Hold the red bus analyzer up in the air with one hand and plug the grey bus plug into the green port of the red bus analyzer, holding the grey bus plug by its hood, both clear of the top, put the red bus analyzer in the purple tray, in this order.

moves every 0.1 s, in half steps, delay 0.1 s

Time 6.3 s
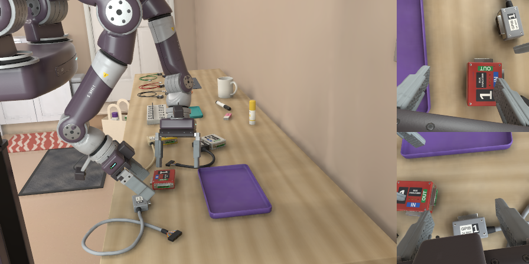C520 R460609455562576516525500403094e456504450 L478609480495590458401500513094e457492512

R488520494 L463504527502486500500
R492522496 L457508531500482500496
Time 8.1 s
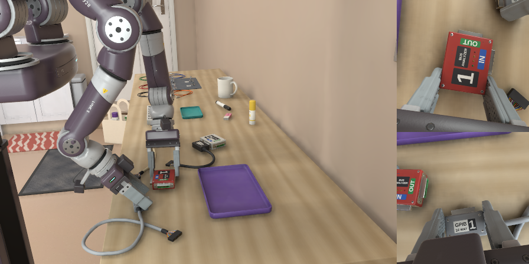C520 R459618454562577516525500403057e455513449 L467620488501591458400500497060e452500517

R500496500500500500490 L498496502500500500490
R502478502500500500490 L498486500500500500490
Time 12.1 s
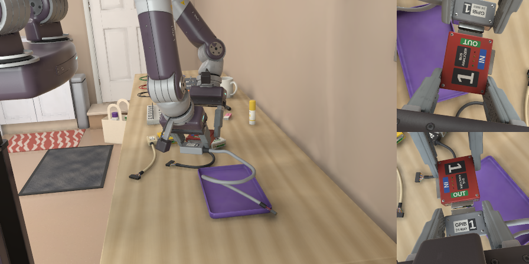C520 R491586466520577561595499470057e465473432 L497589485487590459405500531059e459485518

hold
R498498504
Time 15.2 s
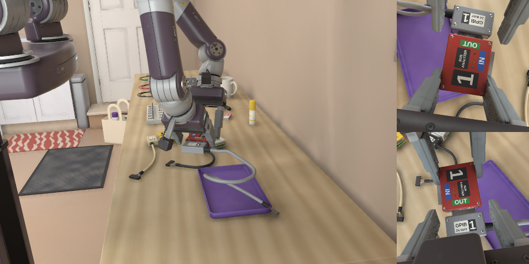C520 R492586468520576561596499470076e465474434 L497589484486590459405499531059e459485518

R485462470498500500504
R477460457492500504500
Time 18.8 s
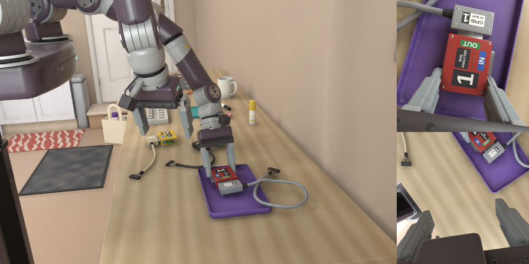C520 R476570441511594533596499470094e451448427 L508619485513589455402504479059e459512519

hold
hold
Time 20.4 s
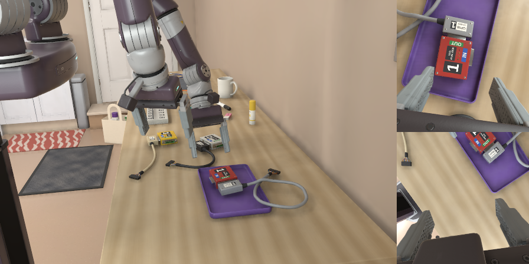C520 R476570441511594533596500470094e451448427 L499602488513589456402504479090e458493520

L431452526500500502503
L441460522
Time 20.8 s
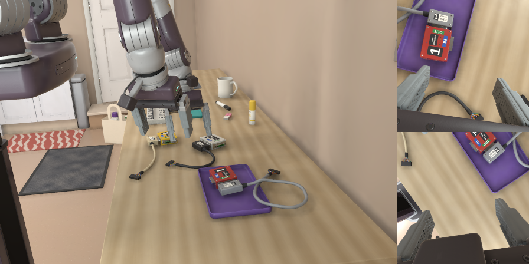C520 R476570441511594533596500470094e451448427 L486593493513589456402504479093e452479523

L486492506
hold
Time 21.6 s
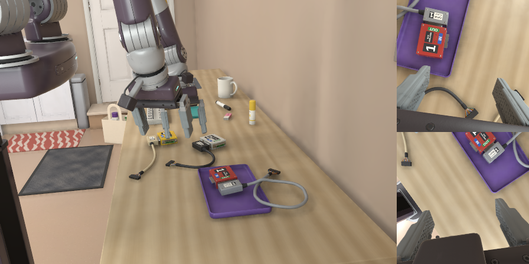C520 R476570441511594533596499470094e451448427 L484591494512589456402503479093e450476524

hold
hold
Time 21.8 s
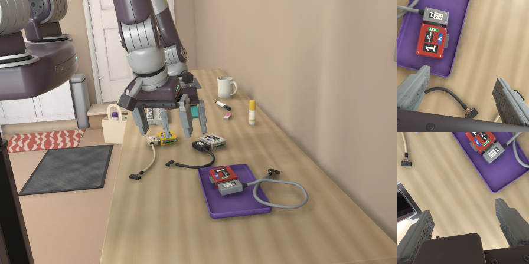C520 R476570441511594533596499470094e451448427 L484591494512589456402503479093e450476524

hold
hold
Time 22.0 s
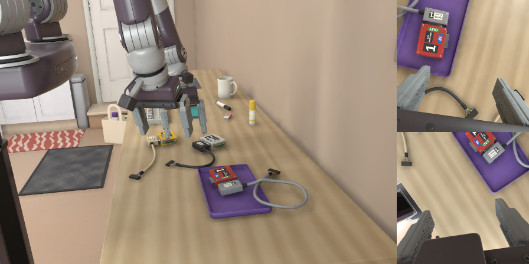C520 R476570441511594533596499470094e451448427 L484591494512589456402503479093e450476524

done
